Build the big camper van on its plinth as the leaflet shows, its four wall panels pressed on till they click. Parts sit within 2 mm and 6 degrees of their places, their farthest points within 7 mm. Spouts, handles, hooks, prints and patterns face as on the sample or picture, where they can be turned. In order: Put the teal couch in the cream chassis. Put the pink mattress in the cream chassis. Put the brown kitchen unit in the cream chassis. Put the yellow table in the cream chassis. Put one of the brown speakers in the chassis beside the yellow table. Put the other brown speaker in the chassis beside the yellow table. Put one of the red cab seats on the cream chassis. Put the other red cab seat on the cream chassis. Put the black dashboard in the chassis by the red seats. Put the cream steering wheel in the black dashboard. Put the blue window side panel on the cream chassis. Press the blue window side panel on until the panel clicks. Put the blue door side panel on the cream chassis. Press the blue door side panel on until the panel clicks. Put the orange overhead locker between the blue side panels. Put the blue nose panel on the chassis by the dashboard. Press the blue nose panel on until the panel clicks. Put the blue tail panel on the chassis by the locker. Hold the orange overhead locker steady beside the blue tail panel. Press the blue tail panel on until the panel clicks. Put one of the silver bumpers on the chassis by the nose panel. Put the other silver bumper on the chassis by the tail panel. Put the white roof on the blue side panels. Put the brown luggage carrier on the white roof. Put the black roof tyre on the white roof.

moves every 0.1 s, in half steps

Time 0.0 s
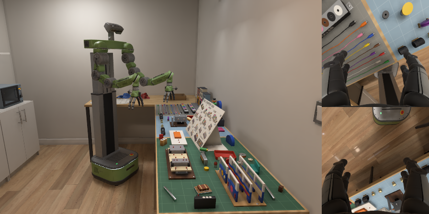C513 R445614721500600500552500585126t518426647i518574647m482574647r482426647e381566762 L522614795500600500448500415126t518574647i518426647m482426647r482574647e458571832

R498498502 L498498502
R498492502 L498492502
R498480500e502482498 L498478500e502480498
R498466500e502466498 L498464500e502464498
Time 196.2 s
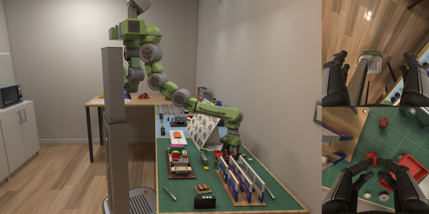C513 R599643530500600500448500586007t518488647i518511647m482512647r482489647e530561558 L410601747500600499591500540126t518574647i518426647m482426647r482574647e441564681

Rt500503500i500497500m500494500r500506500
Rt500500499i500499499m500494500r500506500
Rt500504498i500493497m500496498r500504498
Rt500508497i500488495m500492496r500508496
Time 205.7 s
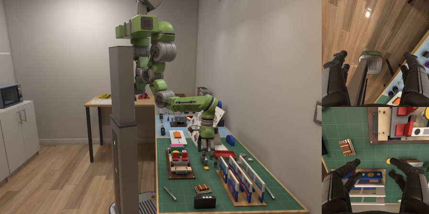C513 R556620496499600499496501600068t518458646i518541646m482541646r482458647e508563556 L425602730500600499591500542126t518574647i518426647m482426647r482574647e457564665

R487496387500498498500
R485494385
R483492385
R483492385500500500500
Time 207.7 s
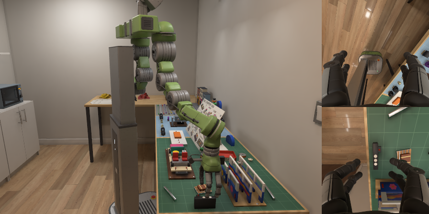C513 R548632442500600500495500600068t518458646i518541646m482541646r482458647e522556513 L425601729500600499591500542126t518574647i518426647m482426647r482574647e457564665

R498556502
R500538502
R500522502
hold
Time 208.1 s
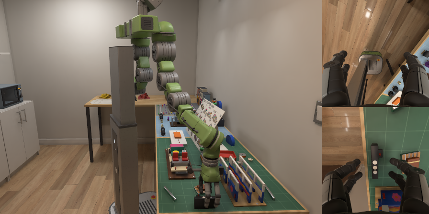C513 R548641442500600500495500600068t518458646i518541646m482541646r482458647e523558511 L425601729500600500591500542126t518574647i518426647m482426647r482574647e457564665

R500500500
hold
hold
Rt500503500i500497500m500497500r500503500
Rt500509500i500492500m500492500r500508500
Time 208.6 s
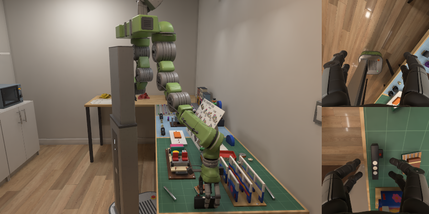C513 R548641442500600500495500600065t518459646i518540646m482540646r482460647e523558511 L425601729500600500591500542126t518574647i518426647m482426647r482574647e457564664

R498498502t500512500i500488500m500488500r500512500
Rt500512500i500488500m500488500r500512500
Rt500511500i500488500m500488500r500512500
Rt500511500i500488500m500488500r500512500
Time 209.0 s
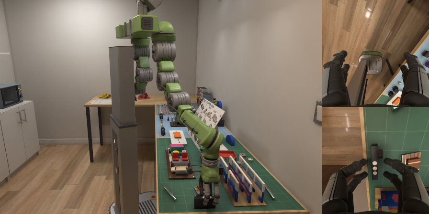C513 R548641442500600500495500600035t518475646i518526647m482526647r482474647e522558512 L425601729500600500591500542126t518574647i518426647m482426647r482574647e457564664

Rt500511500i500488500m500488500r500512500
Rt500508500
Rt500509497i500486495m500486495r500514495
Rt500501500i500498500m500498500r500502500
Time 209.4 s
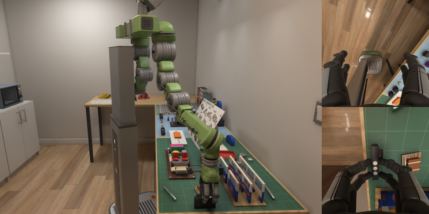C513 R548641442500600500495500600013t518485645i518514645m482514645r482486645e522558512 L425601729500600500591500542126t518574647i518426647m482426647r482574647e457564664

Rt500502500i500496499m500496499r500505499
Rt500517493i500477489m500477489r500524489
Rt500530483i500460474m500459473r500541473
Rt500533479i500456467m500455467r500545466
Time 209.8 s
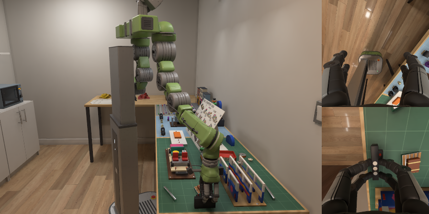C513 R548641442500600500495500600009t518487645i518512645m482513645r482487645e522558512 L425601729500600500591500542126t518574647i518426647m482426647r482574647e457564664

Rt500530481i500459471m500458470r500542470
Rt500528483i500460473m500460473r500540472
Rt500527484i500461474m500461474r500539474
hold
Ri500462474
R498496500
R498480500
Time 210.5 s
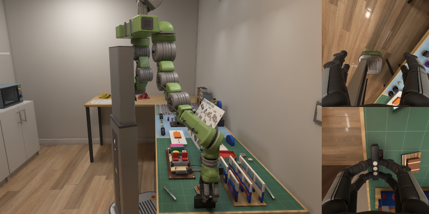C513 R548641442500600500495500600009t518487645i518513645m482513645r482487645e522558512 L425601729500600500591500542126t518574647i518426647m482426647r482574647e457564664

R498458504
R493434524500502500500
R487420549
R479436581
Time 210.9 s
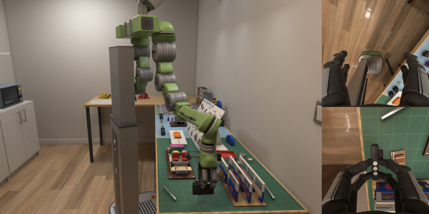C513 R546627448501600499496501600009t518487645i518513645m482513645r482487645e520559519 L425601729500600500591500542126t518574647i518426647m482426647r482574647e457564664

R472466606
R467488618e462518608 Le500502500
R467496618502502502500
R467502618
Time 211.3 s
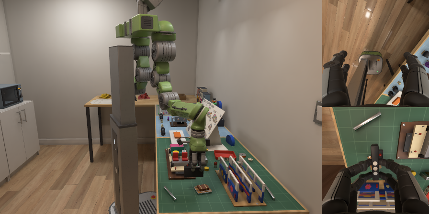C513 R540623473500600498497502600009t518487645i518513645m482513645r482487645e512563542 L425601729500600499591500542126t518574647i518426647m482426647r482574647e457564664

R467504618
R467504618
R467506616502502500500
R472516598
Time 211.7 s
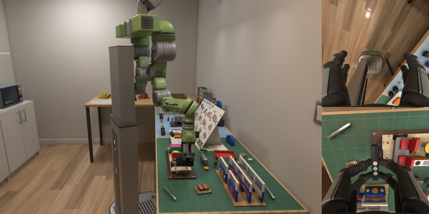C513 R533624497500600498498502600009t518487645i518513645m482513645r482487645e502564566 L425601729500600500591500542126t518574647i518426647m482426647r482574647e457564665

R480526571
R490530539
R497528512
hold
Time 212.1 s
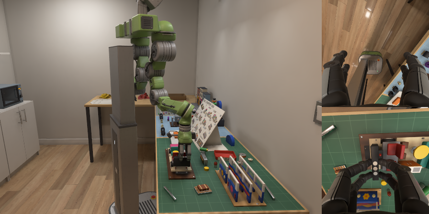C513 R531630505500600499498501600009t518487645i518513645m482513645r482487645e498564575 L425602729500600499591500542126t518574647i518426647m482426647r482574647e457564665

R502506496
hold
R500500500
hold
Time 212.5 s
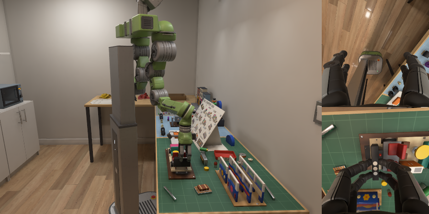C513 R531630505500600499498501600009t518487645i518513645m482513645r482487645e498564574 L425601729500600499591500542126t518574647i518426647m482426647r482574647e457564665

hold
hold
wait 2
R496504500
R494510502
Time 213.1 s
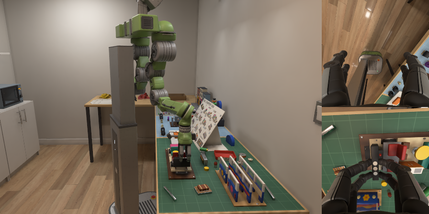C513 R530631505500600499498501600009t518487645i518513645m482513645r482487645e498564574 L425601729500600499591500542126t518574647i518426647m482426647r482574647e457564665

R496512502
R498512500
R500512500
R500510500
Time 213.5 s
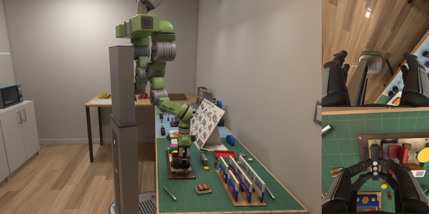C513 R530633505500600499498501600009t518487645i518512645m482513645r482487645e498565575 L425601729500600499591500542126t518574647i518426647m482426647r482574647e457564665

R500506498
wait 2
Rt500521489i500470483m500469482r500531482
Rt500507497i500489496m500489496r500512496
Rt500499500i500500501m500500501r500500501
Rt500499500i500501500m500501500r500499500
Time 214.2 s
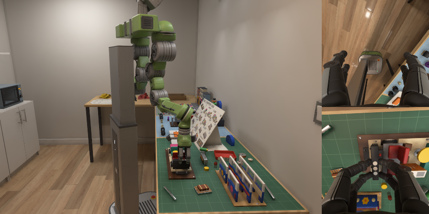C513 R530633505500600499498501600012t518486645i518514646m482514646r482486646e498565575 L425602729500600499591500542126t518574647i518426647m482426647r482574647e457564665

Rt500499500i500501500m500501500r500499500
Rt500498499i500502499m500501499r500498499
Rm500502499
hold
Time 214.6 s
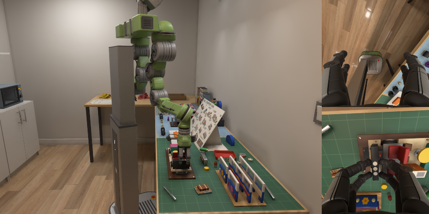C513 R530634505500600499498501600017t518483645i518516645m482516645r482484646e498565575 L425601729500600499591500542126t518574647i518426647m482426647r482574647e457564665

R500498500m500501500
R500480500t500499501i500502501m500502501r500498501
R502464500t500498502i500503501m500502501r500497501
R502460498t500498502i500503501m500503501r500497501
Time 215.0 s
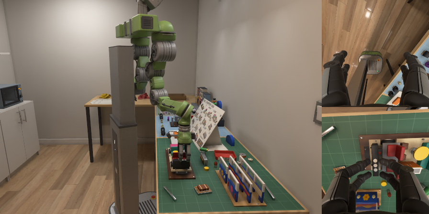C513 R530629505500600499498501600020t518482646i518518646m482518646r482482646e498564575 L425601729500600499591500542126t518574647i518426647m482426647r482574647e457564665

R500466500t500498501
R500480498r500498500
Rt500499500
hold
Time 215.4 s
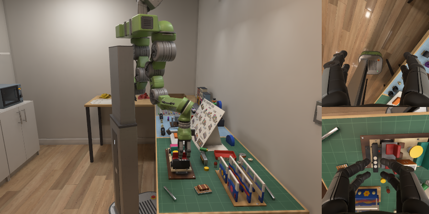C513 R530625505500600499498501600023t518480647i518519646m482520646r482480646e498563575 L425601729500600499591500542126t518574647i518426647m482426647r482574647e457564665

Ri500501500
hold
hold
hold
R502500498
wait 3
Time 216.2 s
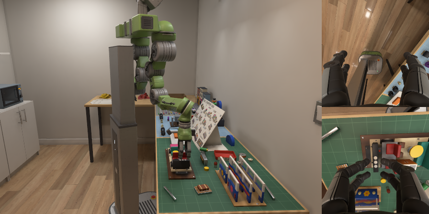C513 R530625505500600499498501600024t518480647i518520646m482520646r482480646e498563575 L425601729500600499591500542126t518574647i518426647m482426647r482574647e457564665

R502482500500494502500t500494500i500506500m500506500r500494500
R510462499500488502500t500493500i500507500m500507500r500493500
R544450503502474500500
R578450505502460500500
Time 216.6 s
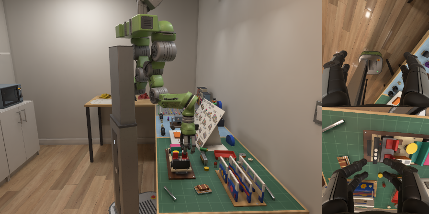C513 R536617506500600500484500599037t518473647i518526646m482526646r482473646e498561573 L425602729500600499591500542126t518574647i518426647m482426647r482574647e457564665

R605466508500448500500r500499500
R617488509500442500500
R623498509502438498500
R621500509502434498500
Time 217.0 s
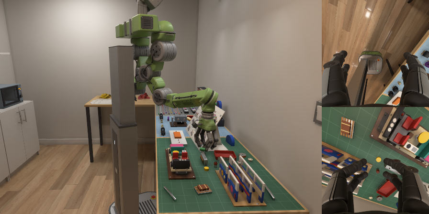C513 R561614508499600500443500582038t518473647i518527646m482527646r482473646e504560561 L425601729500600499591500542126t518574647i518426647m482426647r482574647e457564665

R619500513502432498500
R615500517502432498500
R610500525502430498500
R606500536500430498500
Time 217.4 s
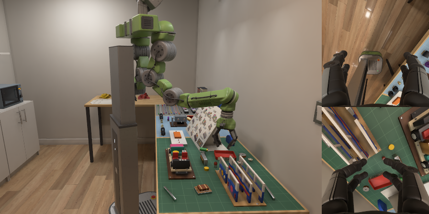C513 R586614512499600500410499544038t518473647i518527646m482527646r482473646e518559552 L425601729500600499591500542126t518574647i518426647m482426647r482574647e457564665

R601500548500432498500
R598502558502432498500
R598500566502432498500
R598500570502434498500
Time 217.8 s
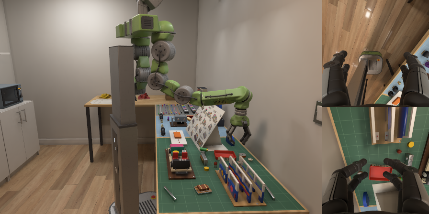C513 R607614526498600500400498495038t518473647i518527646m482527646r482473646e533556550 L425601729500600499591500542126t518574647i518426647m482426647r482574647e457564665

R599500572502438496500
R596500570500444496500
R588502565500452498500
R573506554502464498500
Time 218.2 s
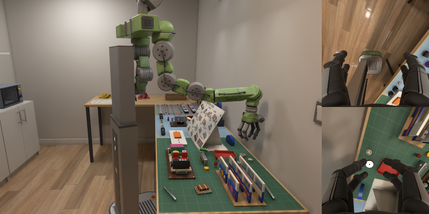C513 R627615540498600500410498457038t518473647i518527646m482527646r482473646e550551552 L425601729500600499591500542126t518574647i518426647m482426647r482574647e457564665

R544516533502480498500
R515522511502492498500
R500516500
hold
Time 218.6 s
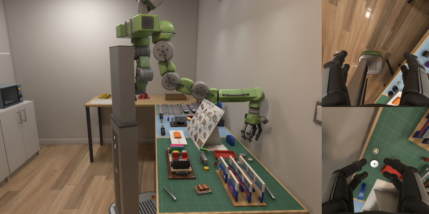C513 R631618543499600500412499452038t518473647i518527646m482527646r482473646e555550553 L425601729500600499591500542126t518574647i518426647m482426647r482574647e457564665

R498500498500500498500
R498500498
hold
hold
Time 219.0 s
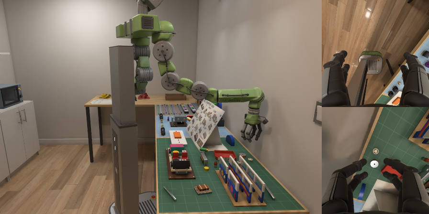C513 R631618543499600500413500452038t518473647i518527646m482527646r482473646e555550554 L425601729500600499591500542126t518574647i518426647m482426647r482574647e457564665

hold
hold
R498496498
R496496498
hold
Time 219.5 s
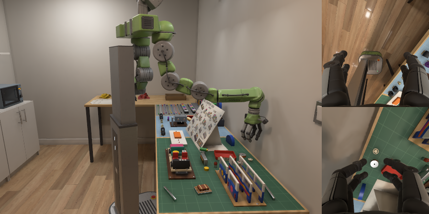C513 R631618543500600500413500452038t518473647i518527646m482527646r482473646e555550553 L425601729500600499591500542126t518574647i518426647m482426647r482574647e457564665

hold
hold
R498512500
R498530500500502500500
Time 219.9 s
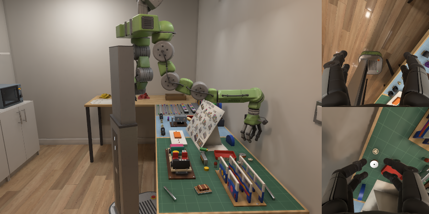C513 R630620543499600500412500452038t518473647i518527646m482527646r482473646e555550553 L425601729500600499591500542126t518574647i518426647m482426647r482574647e457564665

R496558500
R496578502500504498500
R494580502500504498500
R494570502500504498500
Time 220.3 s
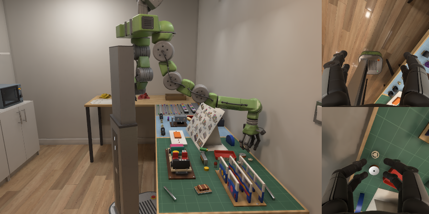C513 R630635544499600500411500454038t518473647i518527646m482527646r482473646e556554554 L425601729500600499591500542126t518574647i518426647m482426647r482574647e457564665

R496548502
R498528502
R498512500
hold
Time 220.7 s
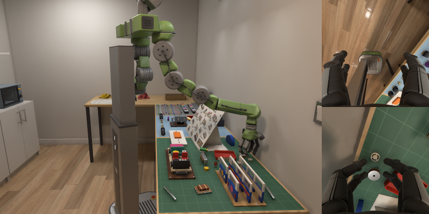C513 R630641544500600500411500455038t518473647i518527646m482527646r482473646e557556554 L425601729500600499591500542126t518574647i518426647m482426647r482574647e457564665

hold
R500516498500504500500
R502532498500508500500
R502534498
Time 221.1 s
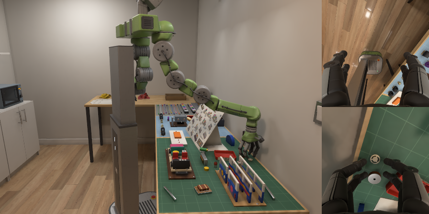C513 R630646544500600500409500458038t518473647i518527646m482527646r482473646e558556553 L425601729500600499591500542126t518574647i518426647m482426647r482574647e457564665

R500526498
R498514498
hold
R496498500
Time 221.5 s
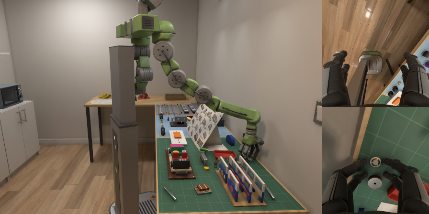C513 R630649544500600500409500458038t518473647i518527646m482527646r482473646e560556553 L425601729500600499591500542126t518574647i518426647m482426647r482574647e457564665

hold
Rt500503500i500498500m500498500r500502500
Rt500505500i500496500m500496500r500505500
R500500500t500505500
